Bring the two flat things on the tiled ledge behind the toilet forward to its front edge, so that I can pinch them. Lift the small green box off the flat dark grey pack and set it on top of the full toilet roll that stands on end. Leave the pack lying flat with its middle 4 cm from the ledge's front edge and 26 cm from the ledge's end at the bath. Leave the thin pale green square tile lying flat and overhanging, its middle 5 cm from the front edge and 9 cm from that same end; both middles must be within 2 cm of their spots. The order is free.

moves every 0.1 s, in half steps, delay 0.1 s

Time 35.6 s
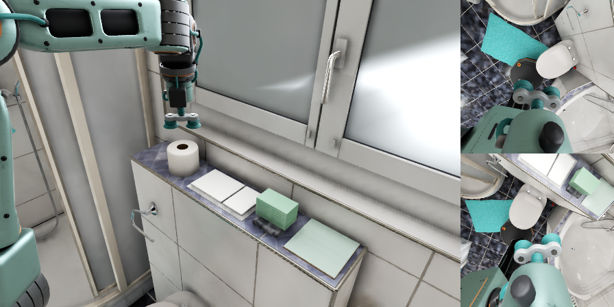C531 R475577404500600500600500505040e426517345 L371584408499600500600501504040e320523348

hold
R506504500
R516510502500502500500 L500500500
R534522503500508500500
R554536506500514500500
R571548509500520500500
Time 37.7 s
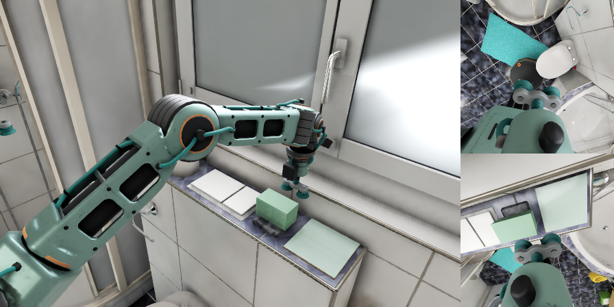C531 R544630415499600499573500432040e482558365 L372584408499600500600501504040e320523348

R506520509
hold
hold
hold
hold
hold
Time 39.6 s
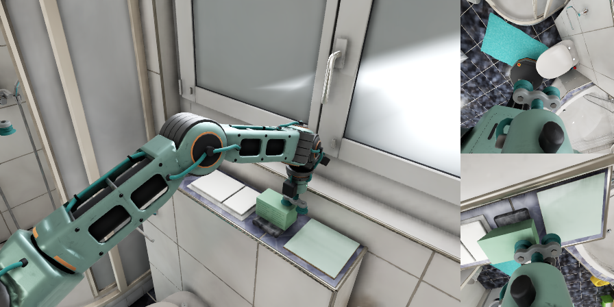C531 R545644417500600500573500432000e485568369 L371584408499600500600501504040e320523348

R497514500
R499508499
hold
hold
hold
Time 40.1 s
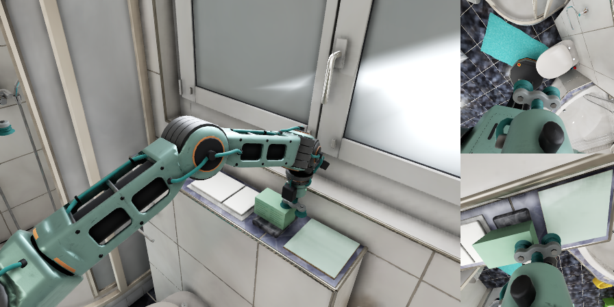C531 R545646417498600502574503432000e486569368 L371584407499600500600501504040e320523348

R501496499
R500484500
R501464501
R500450500
R500452500494500494500
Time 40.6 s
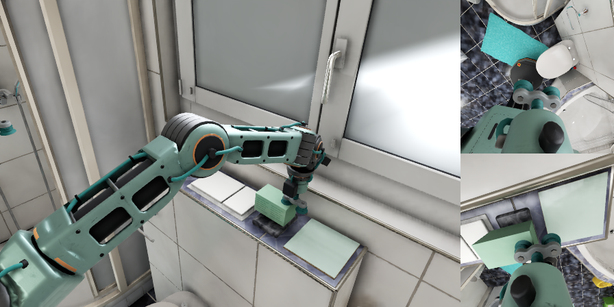C531 R545641418498600502573503432000e486568367 L371584408499600500600501504040e320523348

R500466500
hold
R501496501
R500500500494500494500
hold
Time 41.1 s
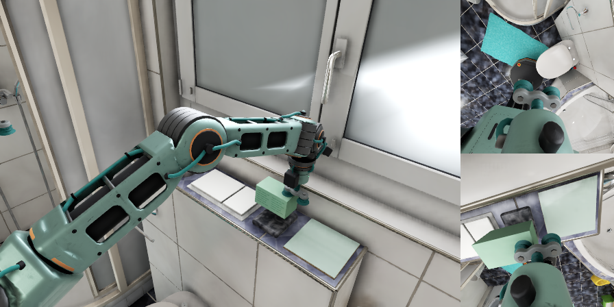C531 R545635418498600501574502432000e485565366 L371584408499600500600501504040e320523348

hold
R500500500494500494500
hold
R496498504
R487492510496502496500
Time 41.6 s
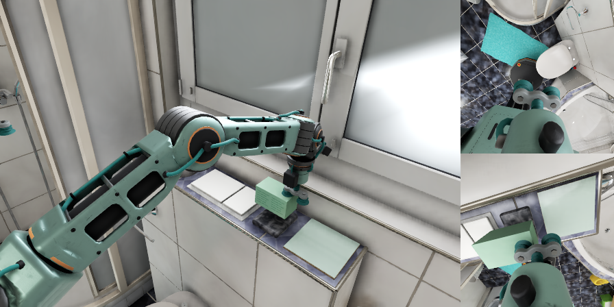C531 R545635417500600500574500432000e485564367 L371584408499600500600501504040e320523348

R469482522497506494500
R449470536497512494500
R430460549496518496500
R419458557496522496500
R415460561496526496500
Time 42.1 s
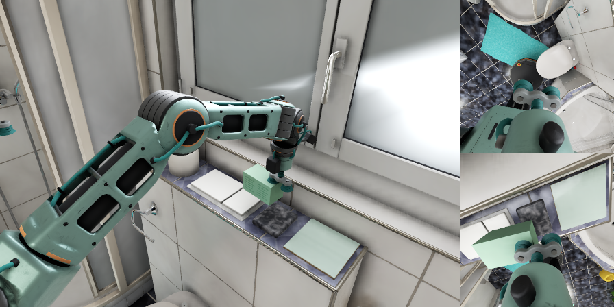C531 R535630424500600501568500426000e478558370 L371584408499600500600501504040e320523348

R412464564496530496500
R410470563496532499500
R409476564496532499500
R409480564496534499500
R409486564496536499500
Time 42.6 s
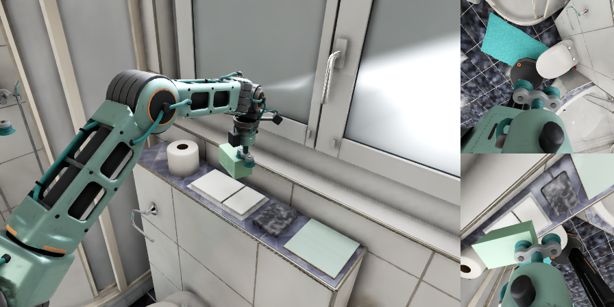C531 R512621441500600501546501411000e465551375 L371584408499600500600501504040e320523348

R407492566497536497500
R407496566497534497500
R406500564496534499500
R407502563496532499500
R409504564496530499500
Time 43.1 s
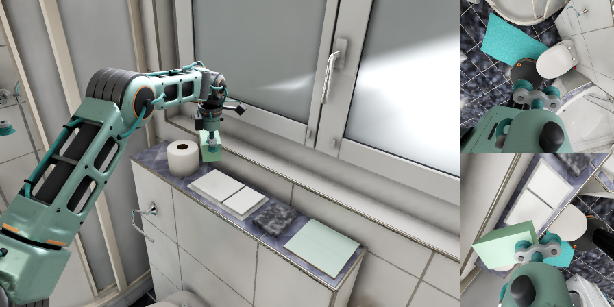C531 R488619458501600502516502401000e454553383 L371584408499600500600501504040e320523348

R409506564494528500500
R410506560494526500500
R416504557496520501500
R432502545496514501500
R454504528496510501500
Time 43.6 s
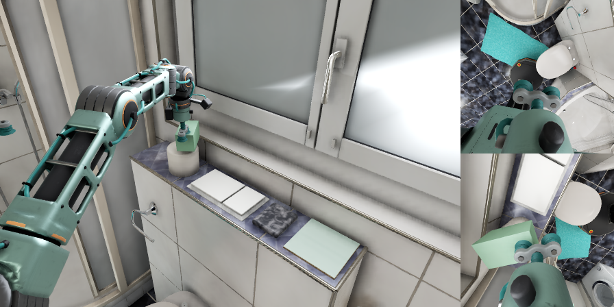C531 R462620476502600502490502400000e442564393 L371584408499600500600501504040e320523348

R476502512
hold
hold
R500502494494500503500
hold
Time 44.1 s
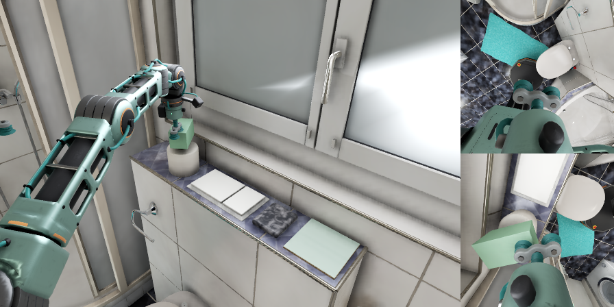C531 R458620479502600502487503401000e439570396 L371584408499600500600501504040e320523348

hold
R500508497493500501500
R501516499
R500524500
R500528500
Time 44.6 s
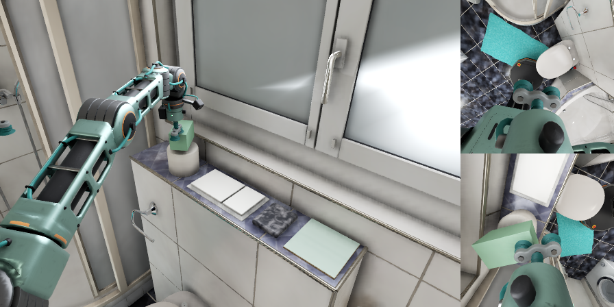C531 R458623479501600502487502401000e439572397 L371584408499600500600501504040e320523348

R500524497
R499518496
hold
hold
hold
hold
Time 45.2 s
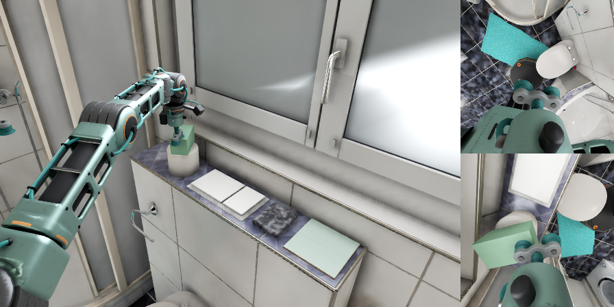C531 R458627480501600502487502401000e439574398 L371584408499600500600501504040e320523348

hold
R499502493
R499502490
hold
hold
hold
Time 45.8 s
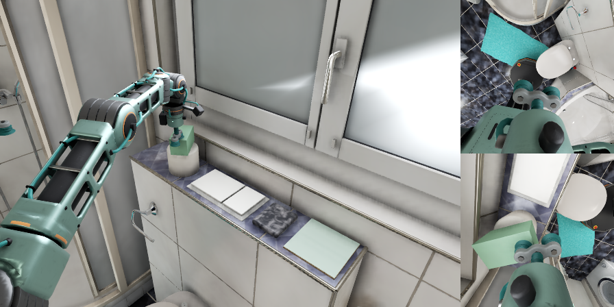C531 R458627479501600502487502401000e439573397 L371584408499600500600501504040e320523348

R501502496499500501530
hold
hold
hold
R499502499
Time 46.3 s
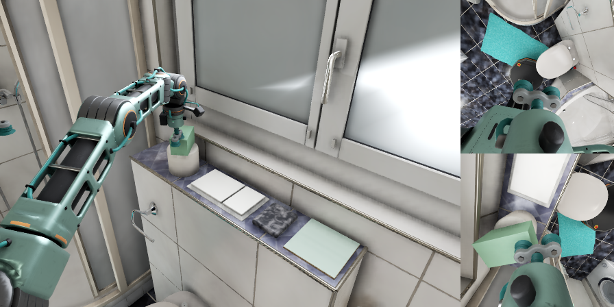C531 R458627479500600503487503401040e440571396 L371584407499600500600501504040e320523348

hold
R499498499
R499490496
R499478490500496500500
R503458480500490500500
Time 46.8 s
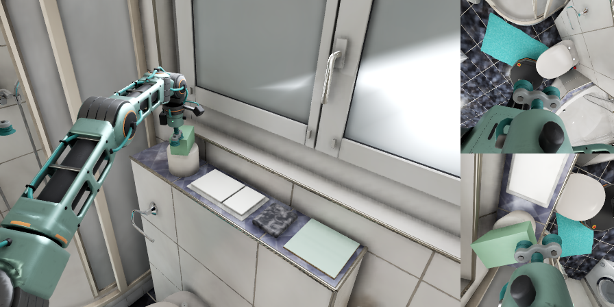C531 R458626478500600501488502401040e440571397 L371584408499600500600501504040e320523348

R516446468500486500500
R547456457500480500500
R575476448500474500500
R592492446497470500500
R597500447497466500500
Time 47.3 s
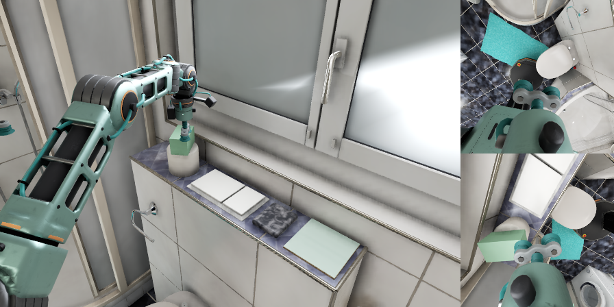C531 R466617470500600502502502400040e444558389 L371584407499600500600501504040e320523348

R592506449499464499500
R587512446500464500500
R581518446500464500500
R581528446499464499500
R580536447499464499500
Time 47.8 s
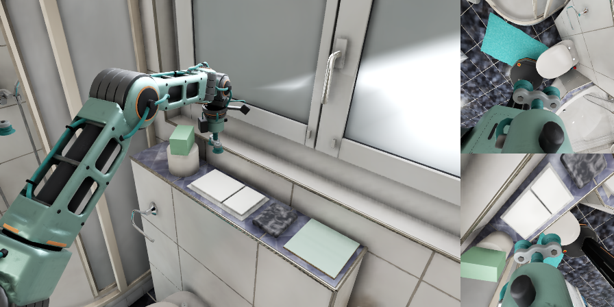C531 R492620455500600502537501407040e456553382 L371584408499600500600501504040e320523348

R578542446497464500500
R578542446497466500500e535518490
R581544443499468499500e537522492
R580544441500470500500e538524490
R580546441500472500500
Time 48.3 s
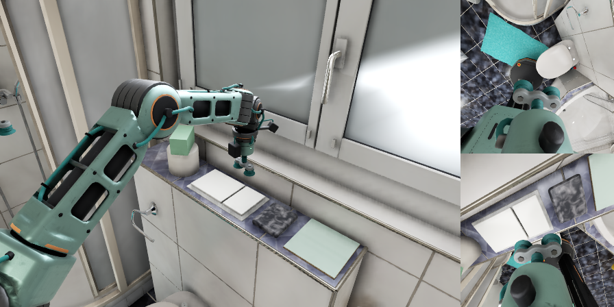C531 R513631440500600500563500423040e465556378 L371584408499600500600501504040e320524348

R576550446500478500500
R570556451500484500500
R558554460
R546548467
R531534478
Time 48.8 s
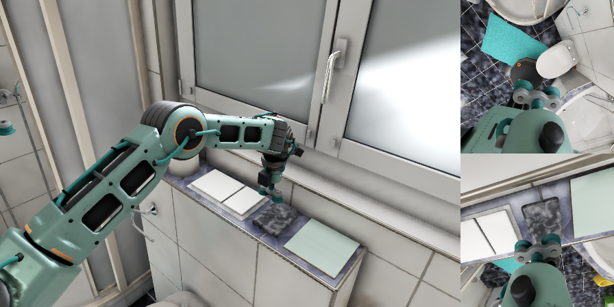C531 R531645428499600500574501433040e477565375 L371584408499600500600501504040e320523348

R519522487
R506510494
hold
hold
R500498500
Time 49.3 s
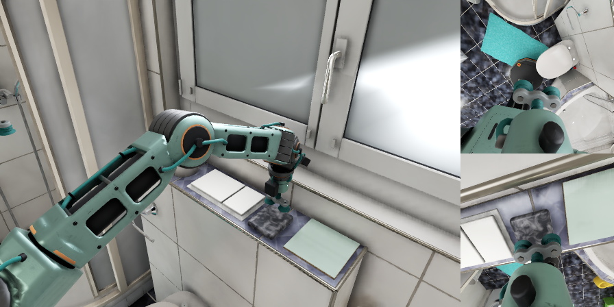C531 R535649426500600500574500433040e480568375 L371584408499600500600501504040e320523348

hold
R499500499
R493502499
R486506497
R475512494
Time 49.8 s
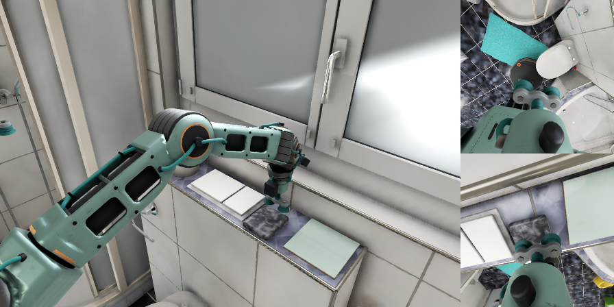C531 R534649425500600500574500433040e479568375 L371584408499600500600501504040e320523348

R469514491
R475510494
R484506496
R492504497
hold
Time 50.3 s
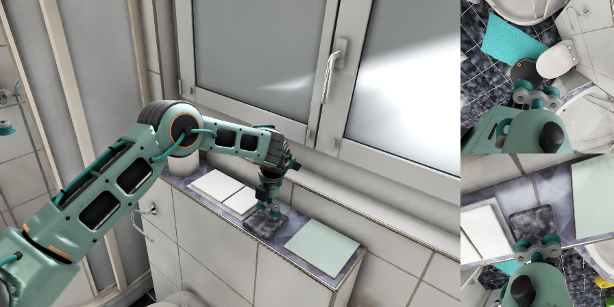C531 R528652424500600500574500433040e475564376 L371584408499600500600501504040e320523348

hold
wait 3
R500500503
hold
hold
hold
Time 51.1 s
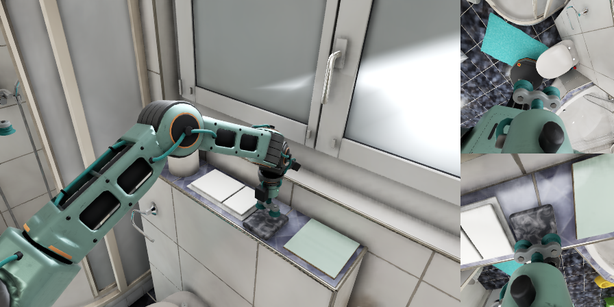C531 R528652424500600500574500433040e475565377 L371584408499600500600501504040e320523348

R497510500499500499460
R496524499
R494536497500500500500
R496538496
R497532497
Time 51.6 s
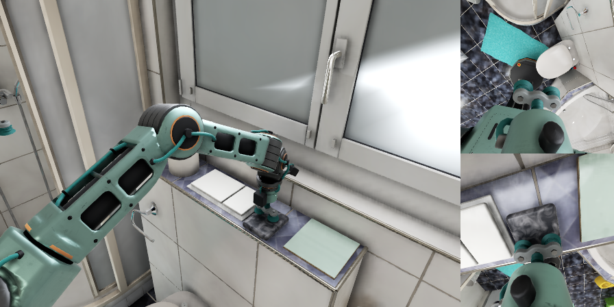C531 R527658424500600500574500433000e475567378 L371584408499600500600501504040e320523348

R499522499
hold
hold
hold
hold
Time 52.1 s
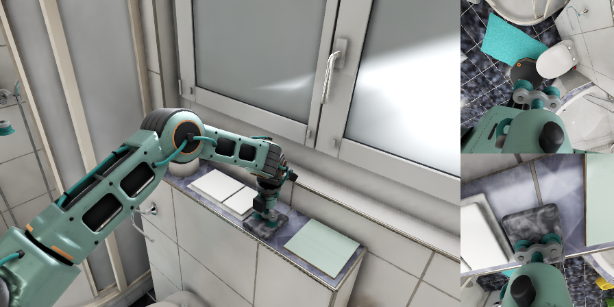C531 R527661424500600500574500433000e476569379 L371584407499600500600501504040e320523348

R500494500
R500482500
R500472500
R500472500
R500482500
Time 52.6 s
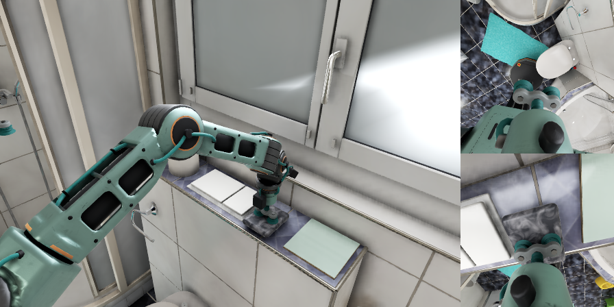C531 R527657424500600500574500433000e475567378 L371584408499600500600501504040e320523348

hold
hold
R501500501
hold
hold
R493500496
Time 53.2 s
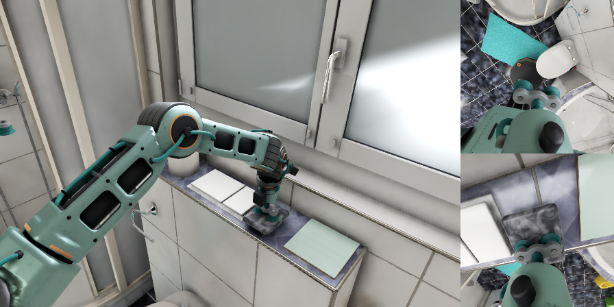C531 R527656424500600500574500433000e475566378 L371584408499600500600501504040e320523348

R487500493499500501500
R477504488496500504500
R473510484494500506500
R479516487
R490520493
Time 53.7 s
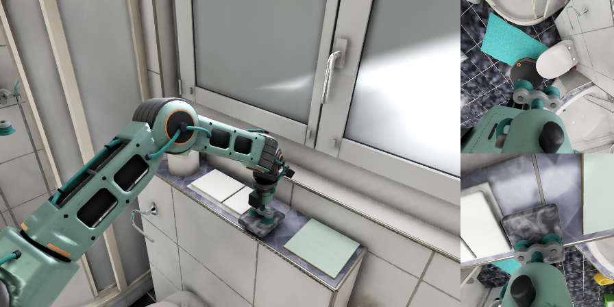C531 R523657421498600498574500433000e473564378 L371584408499600500600501504040e320523348

R497518500
R500514500
R500508500
hold
hold
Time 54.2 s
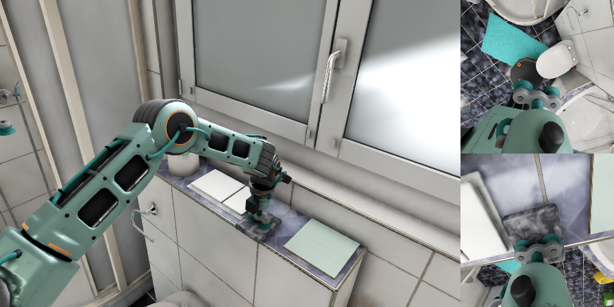C531 R522660421497600497574500433000e472565379 L371584408499600500600501504040e320523348

hold
R503502500500500500530
hold
hold
R500502500
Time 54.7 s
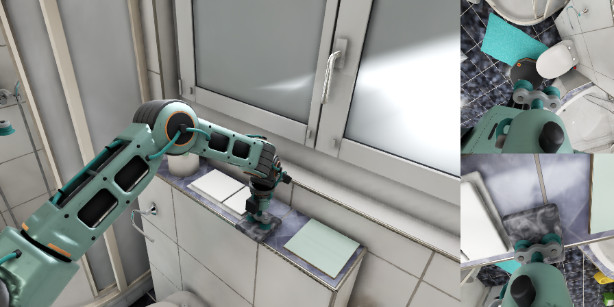C531 R522660420497600497574500433040e473565379 L371584408499600500600501504040e320523348

hold
hold
hold
R500490500
R501480499
R509462494
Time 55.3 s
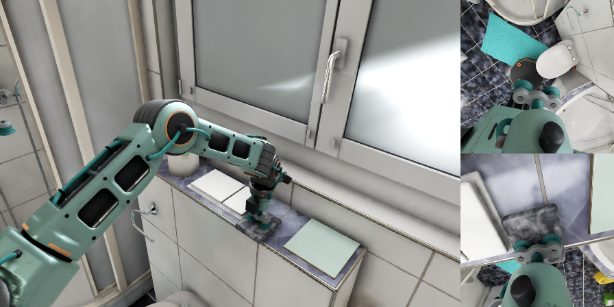C531 R522660420497600497574500433040e472565379 L371584408499600500600501504040e320523348

R521450490501500499500
R548458478
R574476464501500499500
R590494457501500499500
R595502454
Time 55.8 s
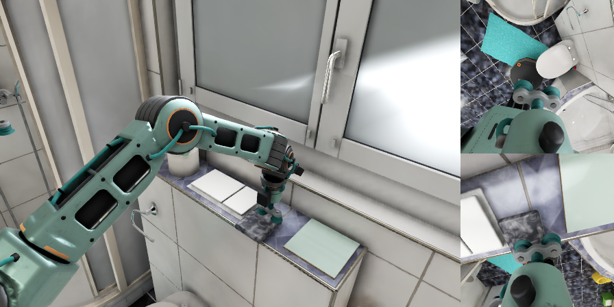C531 R531651416498600498574500433040e477562374 L371584408500600500600500504040e320523348

R592504454501500499500
R588502456501500496500
R577500461
R564500468
R545502478501500499500
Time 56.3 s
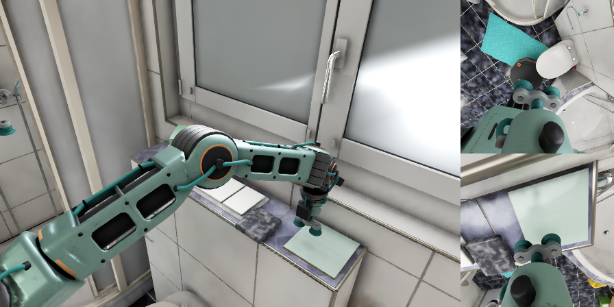C531 R554651405500600499574500433040e491573364 L371584408499600500600501504040e320523348

R528502486
R513500496
hold
hold
hold
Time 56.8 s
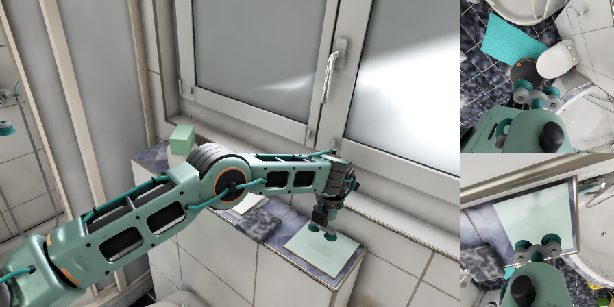C531 R562652402500600500574500433040e496578360 L371584408499600500600501504040e320523348

R501508499
R503520497500500500460
R504538496
R507548496
R507546496
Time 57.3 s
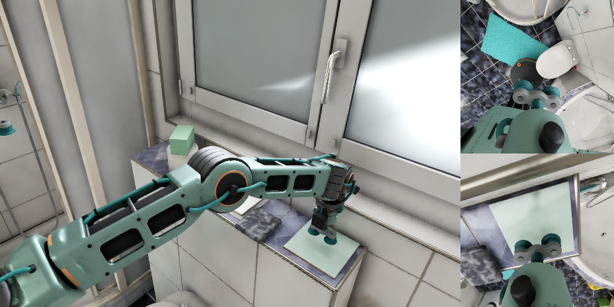C531 R562656402500600500574500433000e497581360 L371584408499600500600501504040e320523348

R503536497
R500524500
R499516499
hold
hold
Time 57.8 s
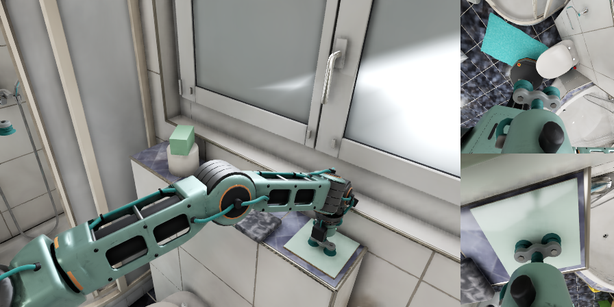C531 R563664401500600500574500433000e498587360 L371584408499600500600501504040e320523348

hold
hold
R503494500
R503482500
R501472501
R499470501
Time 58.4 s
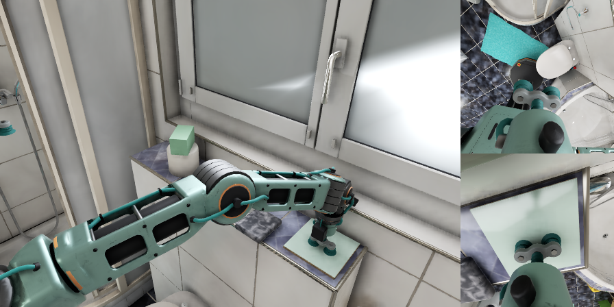C531 R563663401500600500574500433000e498586360 L371584408499600500600501504040e320523348

R497476500
hold
hold
hold
hold
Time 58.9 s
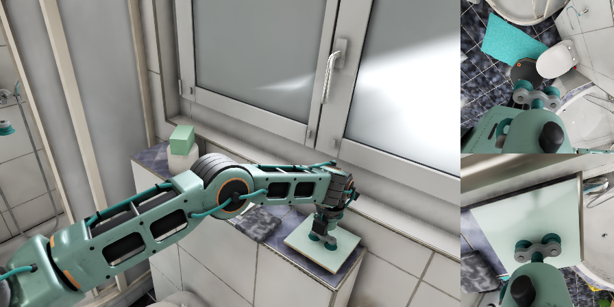C531 R563659401500600500574500433000e497584360 L371584408499600500600501504040e320523348

R493498493
R486498486
R475498471497498503500
R466498460496498504500
R469506463
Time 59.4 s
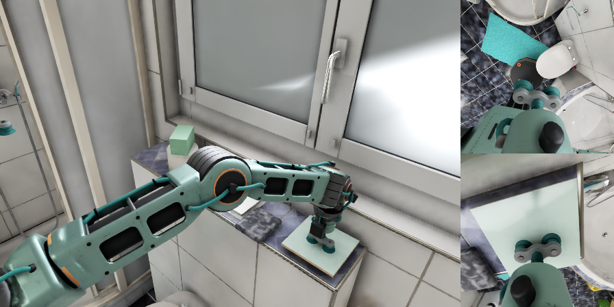C531 R560659398500600499574500433000e496579361 L371584408499600500600501504040e320523348

R478516471
R489520486499500501500
R497516497
R500508500
R501502499
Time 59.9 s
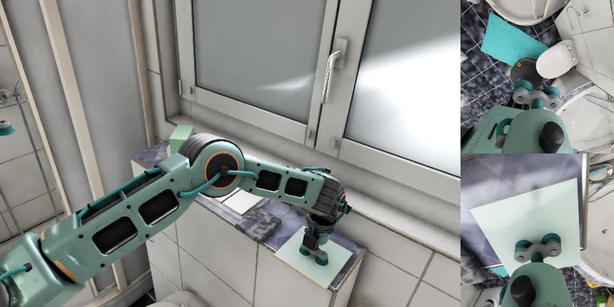C531 R555663392498600498575500433000e493574362 L371584408499600500600501504040e320523348

hold
hold
R500500500500500500530
hold
hold
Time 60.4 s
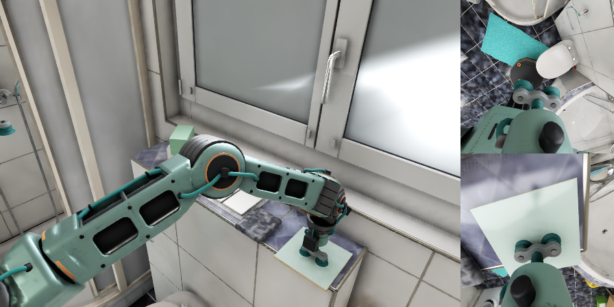C531 R555663392498600498575500433000e493575362 L371584408499600500600501504040e320523348

hold
R500498500
R500490500
R499480499
R497462500
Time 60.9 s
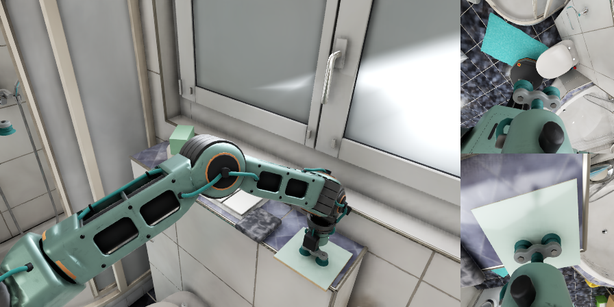C531 R556663392498600498575500433040e493574362 L371584408499600500600501504040e320523348

R496442501501500499500
R489426500
R479416498501500499500
R468412495e460434500
R459414495501500499500
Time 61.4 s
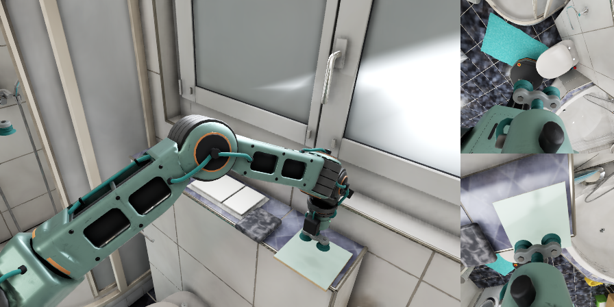C531 R554647392499600499575500433040e489563361 L371584408499600500600501504040e320523348

R460426497
R466440497
R477460497
R486474497
R494488500
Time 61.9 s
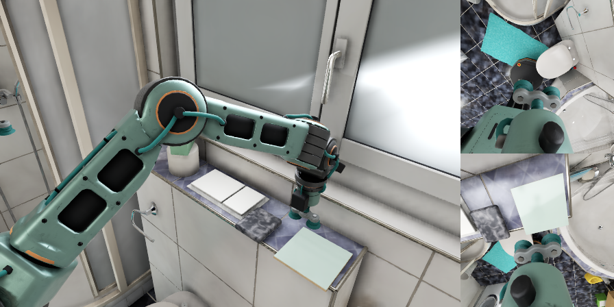C531 R545630391500600500575500433040e478549360 L371584408499600500600501504040e320523348

hold
hold
hold
hold
hold
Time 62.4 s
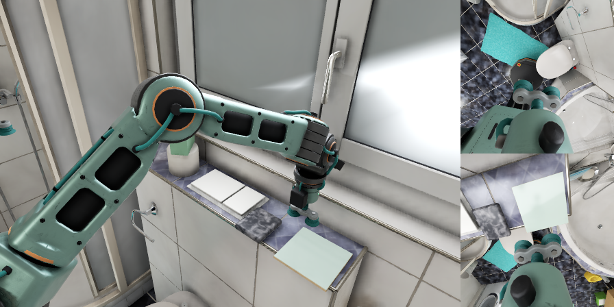C531 R544628391500600500575500433040e478547360 L371584408499600500600501504040e320523348

hold
hold
hold
hold
hold
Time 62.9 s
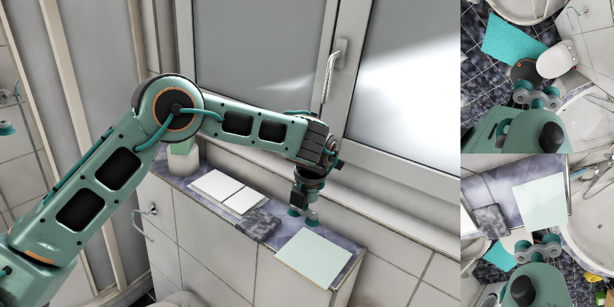C531 R544628391500600500575500433040e478548360 L371584408499600500600501504040e320523348

done
